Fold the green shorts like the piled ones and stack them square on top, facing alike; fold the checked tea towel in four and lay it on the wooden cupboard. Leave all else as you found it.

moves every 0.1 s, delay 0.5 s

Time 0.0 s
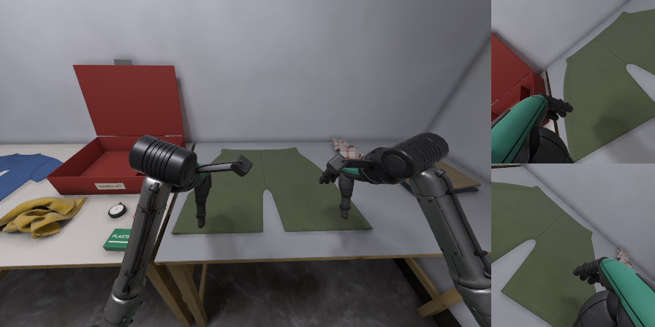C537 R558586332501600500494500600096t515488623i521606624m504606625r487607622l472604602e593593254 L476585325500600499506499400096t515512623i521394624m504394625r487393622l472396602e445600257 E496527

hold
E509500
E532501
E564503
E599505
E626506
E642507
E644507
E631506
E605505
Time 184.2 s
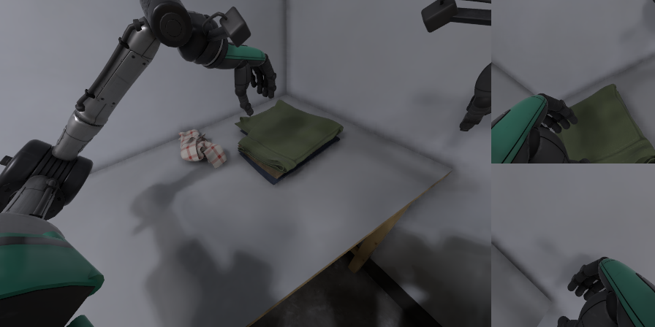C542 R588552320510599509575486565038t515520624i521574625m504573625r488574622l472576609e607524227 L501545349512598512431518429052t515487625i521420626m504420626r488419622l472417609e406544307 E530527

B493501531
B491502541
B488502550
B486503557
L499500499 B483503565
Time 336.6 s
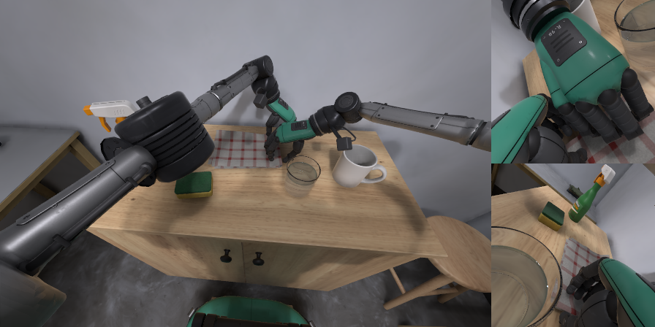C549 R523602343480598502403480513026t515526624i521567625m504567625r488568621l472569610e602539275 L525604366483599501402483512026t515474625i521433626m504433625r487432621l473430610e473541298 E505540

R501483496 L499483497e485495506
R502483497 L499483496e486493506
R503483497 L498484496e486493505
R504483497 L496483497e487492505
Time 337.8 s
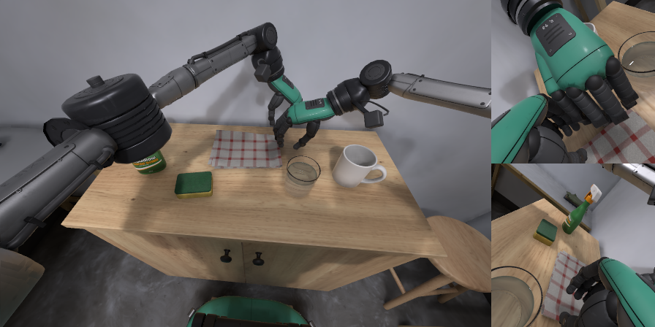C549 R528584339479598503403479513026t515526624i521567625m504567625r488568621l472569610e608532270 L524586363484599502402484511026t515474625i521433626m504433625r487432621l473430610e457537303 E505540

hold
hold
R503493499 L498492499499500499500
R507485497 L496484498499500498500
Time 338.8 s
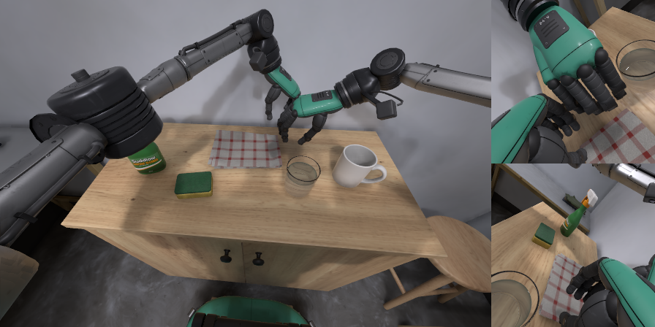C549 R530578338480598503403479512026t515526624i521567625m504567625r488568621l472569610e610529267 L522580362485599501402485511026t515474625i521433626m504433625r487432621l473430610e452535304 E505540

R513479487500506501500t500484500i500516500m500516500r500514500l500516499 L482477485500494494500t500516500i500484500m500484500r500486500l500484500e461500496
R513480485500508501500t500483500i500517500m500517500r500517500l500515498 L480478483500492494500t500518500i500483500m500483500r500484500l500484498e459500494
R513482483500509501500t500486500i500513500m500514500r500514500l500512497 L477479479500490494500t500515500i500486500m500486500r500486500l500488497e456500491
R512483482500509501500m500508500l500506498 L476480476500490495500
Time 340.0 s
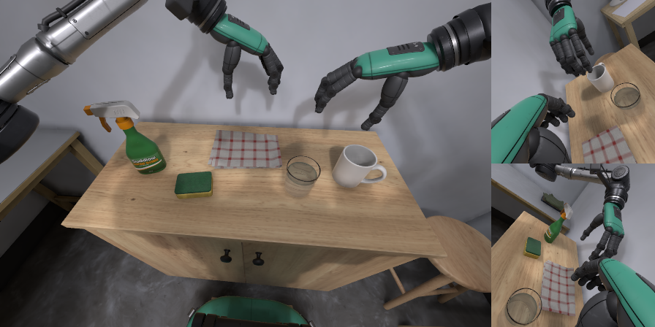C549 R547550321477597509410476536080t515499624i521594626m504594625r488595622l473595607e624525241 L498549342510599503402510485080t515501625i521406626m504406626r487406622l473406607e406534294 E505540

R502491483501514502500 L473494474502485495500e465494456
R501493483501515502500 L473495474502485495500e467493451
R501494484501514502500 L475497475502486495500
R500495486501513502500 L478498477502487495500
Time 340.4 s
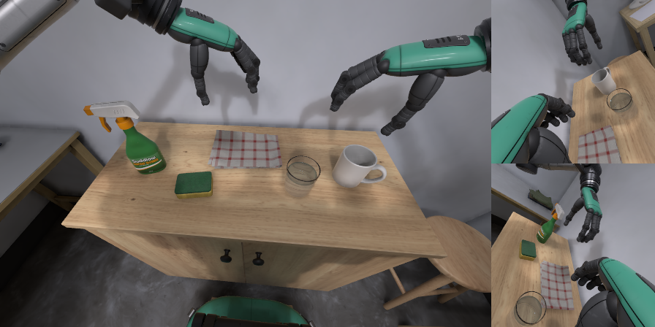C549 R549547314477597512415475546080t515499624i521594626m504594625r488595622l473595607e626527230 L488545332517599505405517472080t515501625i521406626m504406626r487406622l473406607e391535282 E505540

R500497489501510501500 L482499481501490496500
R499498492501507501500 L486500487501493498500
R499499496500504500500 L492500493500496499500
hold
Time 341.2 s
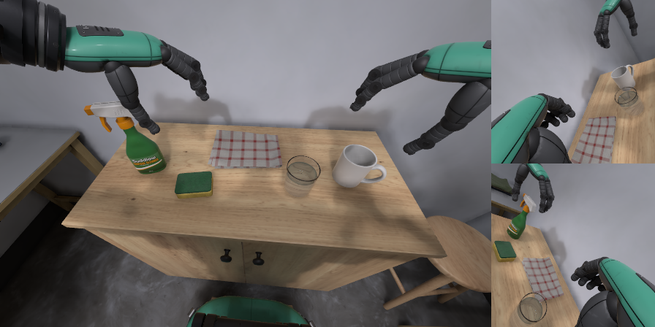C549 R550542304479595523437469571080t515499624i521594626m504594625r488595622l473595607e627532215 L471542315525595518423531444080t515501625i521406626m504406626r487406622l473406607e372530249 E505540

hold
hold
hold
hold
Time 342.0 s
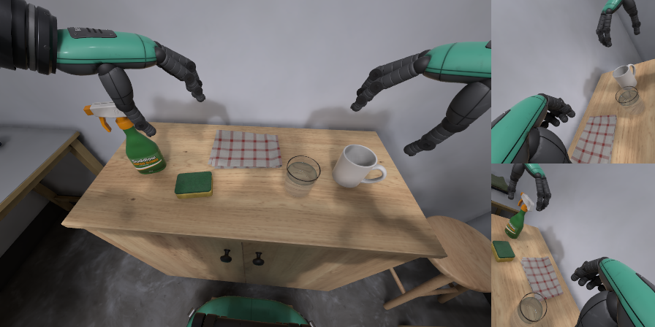C549 R550542303480595523437470572080t515499624i521594626m504594625r488595622l473595607e627532215 L470542315525595518423531443080t515501625i521406626m504406626r487406622l473406607e372530249 E505540

hold
hold
hold
hold
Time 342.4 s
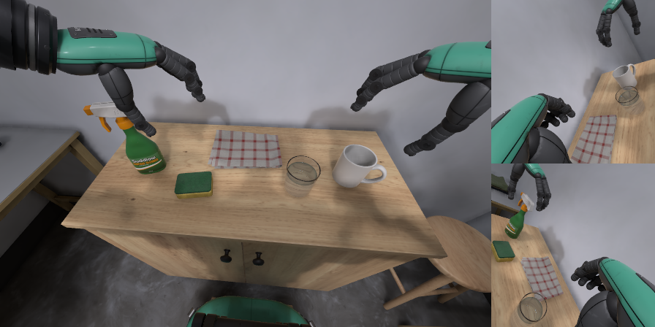C549 R550542303480595523437470572080t515499624i521594626m504594625r488595622l473595607e627532215 L470542315525595518423531443080t515501625i521406626m504406626r487406622l473406607e372530249 E505540

done
